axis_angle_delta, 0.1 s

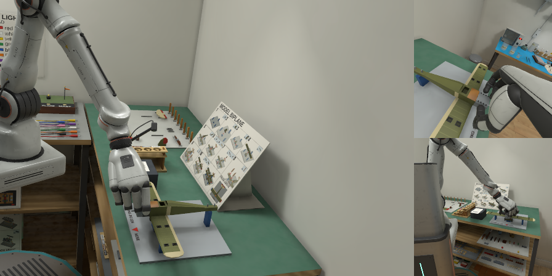R 184 -511 83, 22 -11 -97, -49 -87 -2, 23, tips 24 35 155, 24 97 157, 9 62 104, -14 58 90, -30 55 82. Base. Camera -599 -1291 793, 74 56 -38, 64 -75 16

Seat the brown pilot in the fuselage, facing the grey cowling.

position: 0.0 0.0 0.0; gripper: 2.3; thumb: 0.0 -0.1 0.0; index: 0.0 0.0 0.0; middle: 0.0 0.0 0.1; ring: 0.0 0.0 0.2; little: 0.0 0.0 0.2
base: 0.0 0.0 0.0
